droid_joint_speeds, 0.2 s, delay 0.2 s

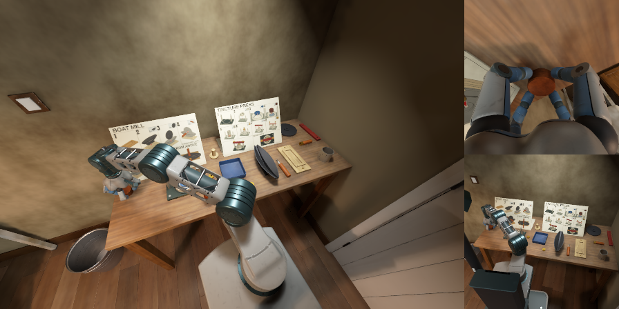R joints -4 -43 60 52 1 56 -44, 620 441 28, 16 16 -98, -2 99 16, 53, tips 0 -37 157, 37 0 157, 0 35 158, -36 0 158. Torso joints 541. Base. Camera 13 129 715, 63 -30 -72, -42 -91 0

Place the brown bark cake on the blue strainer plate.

[0.00, 0.00, -0.04, 0.00, 0.00, 0.04, 0.00, 0.78, 0.000, 0.013, -0.004, -0.032, 0.000, -0.006, 0.000, -0.024, -0.005, 0.027, 0.000, -0.012, 0.000, 0.000, 0.000, 0.00]
